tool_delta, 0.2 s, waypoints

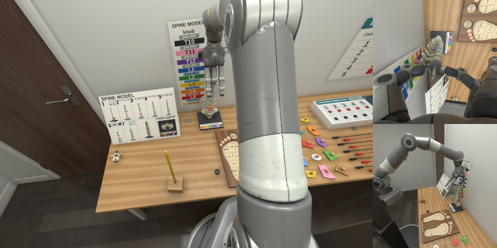R 83 522 719, -2 99 12, 6 13 -99, 42, tips 0 -34 157, 30 123 159, 0 32 160, -30 122 159. Base. Camera 858, -6 77 63, 100 8 0

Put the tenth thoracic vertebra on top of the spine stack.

R500496465500500500505t500497500i500501499m500502500r500502498 B500500500
